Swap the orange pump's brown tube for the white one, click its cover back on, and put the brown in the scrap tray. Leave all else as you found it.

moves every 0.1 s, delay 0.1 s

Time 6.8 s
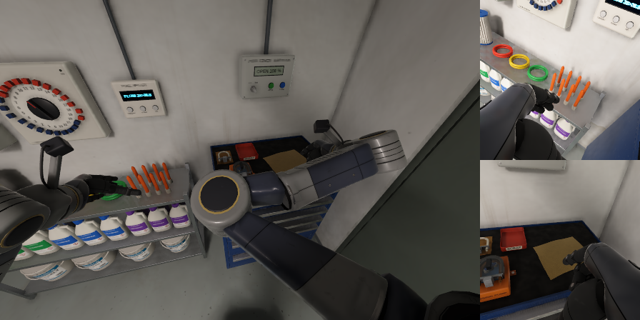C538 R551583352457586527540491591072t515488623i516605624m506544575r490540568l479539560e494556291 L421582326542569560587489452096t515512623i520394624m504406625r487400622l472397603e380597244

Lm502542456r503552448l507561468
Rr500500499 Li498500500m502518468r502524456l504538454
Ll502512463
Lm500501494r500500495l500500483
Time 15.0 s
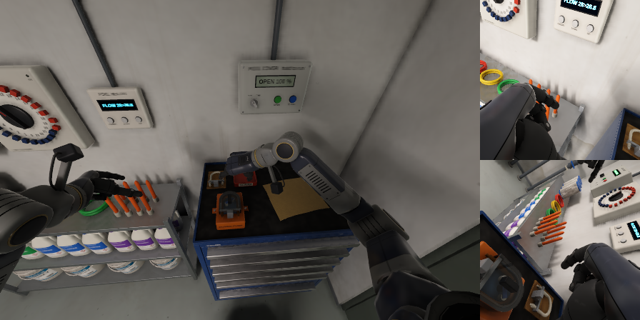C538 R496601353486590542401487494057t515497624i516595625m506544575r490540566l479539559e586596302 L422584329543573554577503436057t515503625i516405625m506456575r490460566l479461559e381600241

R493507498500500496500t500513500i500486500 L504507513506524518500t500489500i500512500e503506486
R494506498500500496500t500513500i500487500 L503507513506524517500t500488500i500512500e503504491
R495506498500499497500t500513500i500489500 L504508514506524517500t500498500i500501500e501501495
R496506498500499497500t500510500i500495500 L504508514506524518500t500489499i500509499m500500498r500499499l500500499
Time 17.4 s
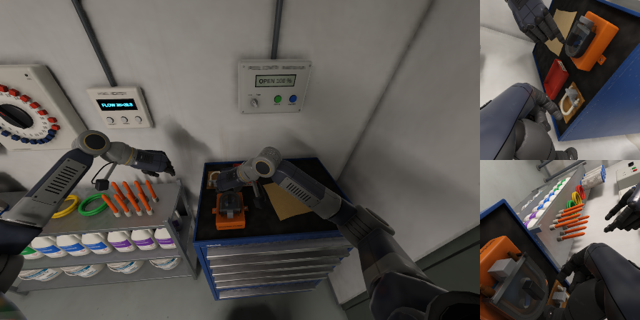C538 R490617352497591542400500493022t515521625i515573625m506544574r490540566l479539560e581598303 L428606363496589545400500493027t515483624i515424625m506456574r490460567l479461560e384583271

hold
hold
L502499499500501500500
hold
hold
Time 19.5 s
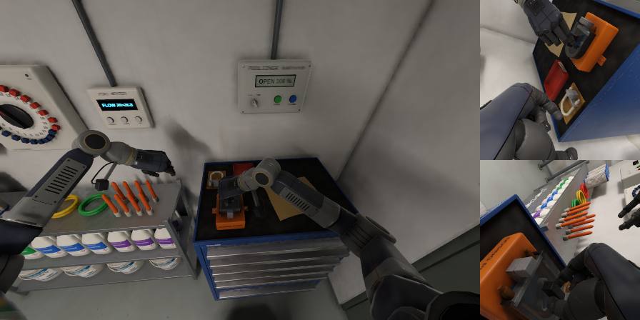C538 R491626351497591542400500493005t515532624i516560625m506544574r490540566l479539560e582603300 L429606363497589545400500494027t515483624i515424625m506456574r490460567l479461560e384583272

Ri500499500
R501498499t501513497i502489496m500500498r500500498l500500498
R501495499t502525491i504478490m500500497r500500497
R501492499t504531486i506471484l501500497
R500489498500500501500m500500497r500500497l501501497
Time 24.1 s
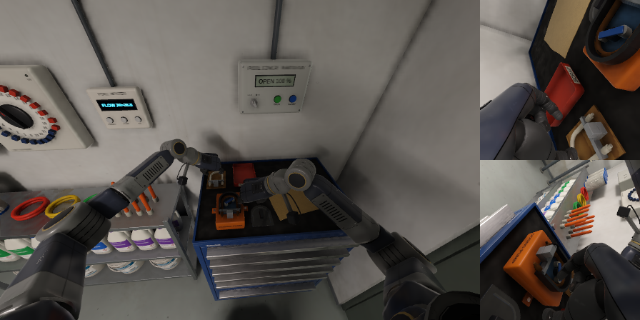C538 R508620341497591541400500493028t515517624i515576626m506544574r490540565l479539559e594605289 L471627386496589545400499493027t515483624i515424625m506456574r490460567l479461560e409587297

R458499488
R474499491
R492500496
hold
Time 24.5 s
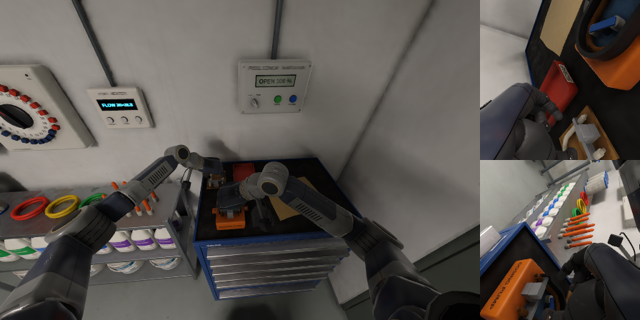C538 R492620336497591540400500494028t515517624i515576626m506543574r490540566l479539560e585604297 L473631386496589545400500493027t515483624i515424625m506456574r490460567l479461560e411589297

L502499499
R501499499499499500500
hold
R499499499500500500500 L499499499
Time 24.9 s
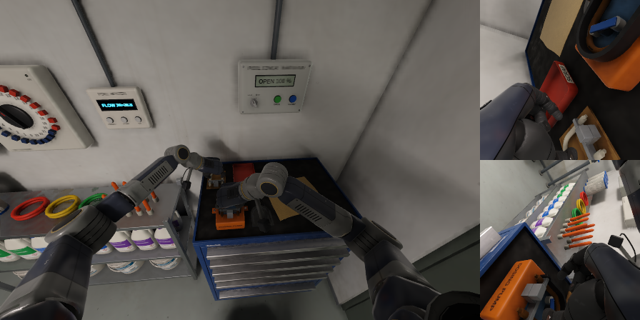C538 R491620336497592540400500493028t515517624i515576626m506543574r490540566l479539560e584604297 L473631386496589545400499493027t515483624i515424625m506456574r490460567l479461560e411589297

L499499498
R500500498
L500499498
hold
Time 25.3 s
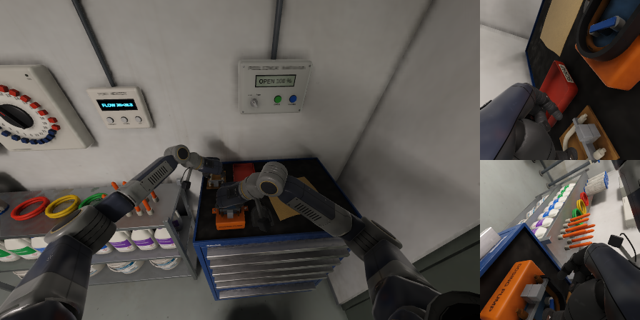C538 R491620336497592540400500493028t515517624i515576626m506543574r490540566l479539560e584604297 L472631386496589546400500493027t515483624i515424625m506456574r490460567l479461560e411589297

hold
R500507499t500505500i500494500e502501498 L499507499t500495500i500504500
R500514500 L499514499500500499500
R501515500t500505500i500494500 L500515499i500504500
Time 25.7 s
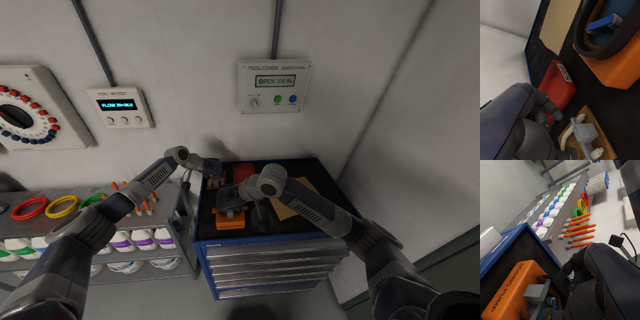C538 R491622336497592540400500493024t515519624i515573626m506543574r490540566l479539560e585604297 L472633386496589545400500493025t515480624i515426625m506456574r490460567l479461560e411590296

R501512499t500505500i500494500 L500512499t500496500i500504500
R500511499t500504500i500494500 L500510499i500504500
R500510498t500504500i500493500 L501509498t500497500i500504500
R500506498t500505500i500493500 L501505498t500497500i500504500
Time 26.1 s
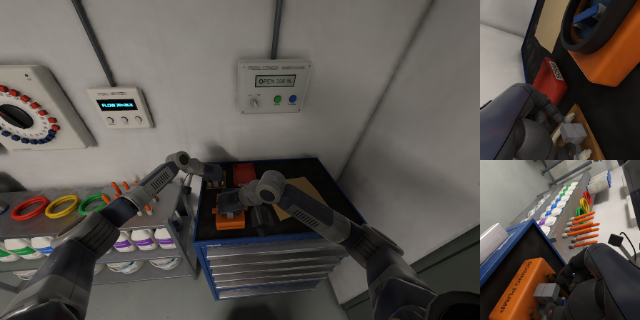C538 R491628337497592540400500493015t515524624i515566626m506543574r490540566l479539560e585607294 L472639386497589545400500493018t516476624i515430625m506456574r490460567l479461560e412593296

Rt500505500i500493500 L500501499t500497500i500504500
Rt500505500 Lt500497500i500504500
Rt500503499i501495498 Lt500497500i500504500
Rt501509497i502489496m500500498r500500498l500500498 Lt499496500i500504500
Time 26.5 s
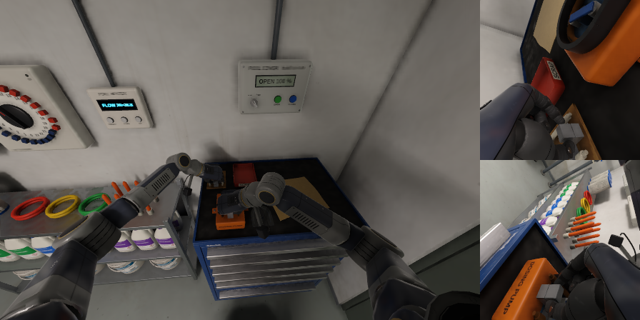C538 R491629336497592540400500493010t515528625i515562627m506543574r490540566l479539560e585608293 L472640386497589545400500493012t516473624i515435625m506456574r490460567l479461560e413594295

Rt501515495i503483493m500500497r500500497l501500497 Li500504500
Rt501518495i503481493 Lt500501500i500501500
Rt501517495m500500497r500500497l501501497 Lt501495498i501506498m500500499r500500499l500500499
Rm500500497r500500497 Lt502488497i502512496m500500497r500500497l500500497
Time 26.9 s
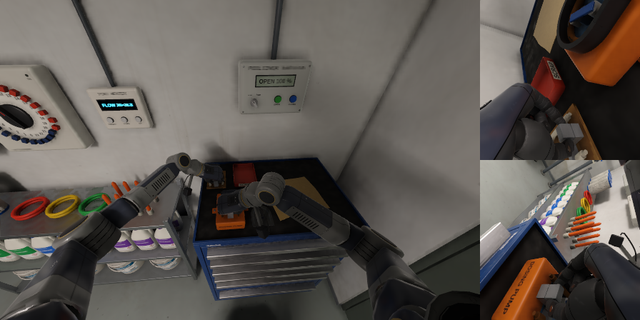C538 R491629336497592540400500493008t515529624i516560625m506544571r490540563l479539557e585608293 L472640386497589545400500493011t515472624i515437626m506456574r490460567l479461560e413594295

Rm500500497l500500498 Lt501482495i502516495l501500497
R501498499m500500497r500500497l500500498 Lm500500497r500500497
R501493499 Lm500500497r500500497l501499497
R501486499m500500497r500501497l500501498 L501497498i503516494m500500497
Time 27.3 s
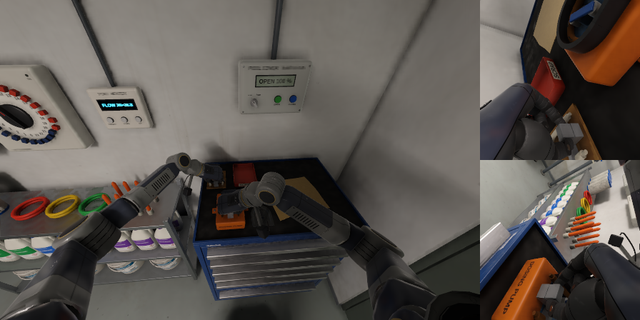C538 R491628337497592540400500493008t515529624i515560625m507544568r490540560l479540554e585608293 L472640386497589545400500493008t515470624i515438625m506456571r490460563l479461557e413594295

R501480498 L501482498t502484495m500500497r500500497
R503476499m500500497r500501498l500501498 L501466497m500500497r500500497l500500498e494482505
R516477501501498500500 L504456490e489478503
R530480504501497500500 L507457480501500500500i502515495m500500497r500499497l500500498e486483498
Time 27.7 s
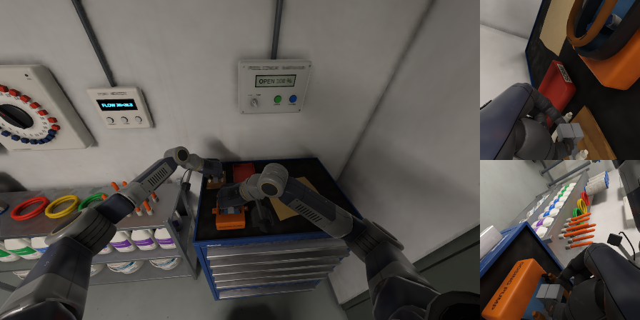C538 R493620337497592540400500493008t515529624i516560625m507544565r490541557l478541552e585604296 L472630385497589546400500493008t515470624i516439625m506456567r490460560l479460554e411590296

R543487507500496500500t502517495m500501498r500501499l500501499 L513471466502500499500e482494490
R549495508500495500500 L518487454502500499500m500500497l500499498e480503484
R552499509500495500500 L521495449502500499500e482508482
R552500509500495500500 L521496449502500498500m500499498r499499499e485509483
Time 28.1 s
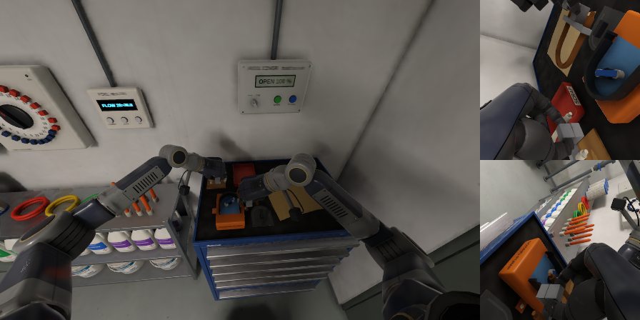C538 R511615340494591541401500486009t515529624i516560625m507545563r490542556l478542551e595603290 L478620370498588548400502493008t516470624i516438625m506456564r490459557l479459552e402587292

R552499509500495500500 L521497448502501498500e487507485
R552499509500495500500 L520497448502501498500e490506487
R552499509501495499500 L520497448502500499500r500499499l500499500
R552500509501495499500 L519499451502500499500
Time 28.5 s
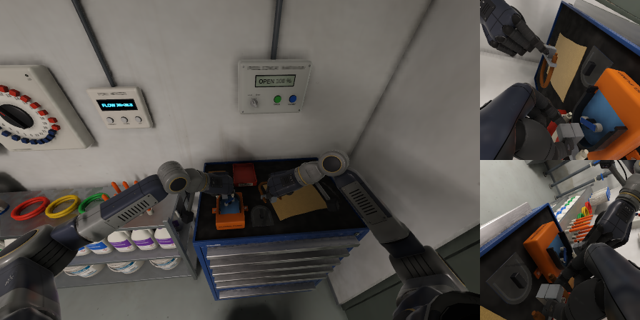C538 R534615344490591540402499478009t515529624i516560625m507545562r490542556l478542551e603604280 L487618348501586551400505493008t516470624i516438625m506455563r490458557l478459551e396590285

R552499509500495500500e512491490 L514506466
R551499509500495500500e512488493 L507513483500500499500
R551499509500495499500 L502510494
R547500508500495499500
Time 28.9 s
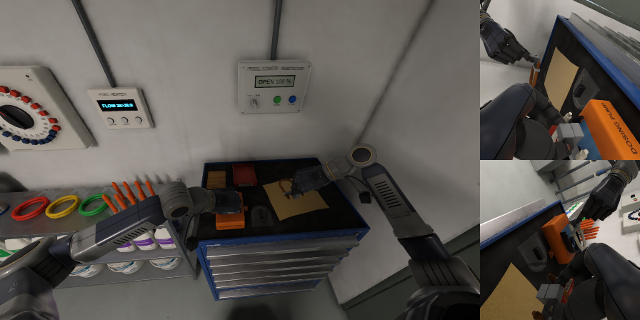C538 R557615349487591540404499471009t515529624i516560625m507545562r490542556l478542551e608601275 L492622336501585553400506493008t516470624i516438625m506455563r490458556l478458551e395595281

R529499505 L499500499
R509499500
R500498498
hold
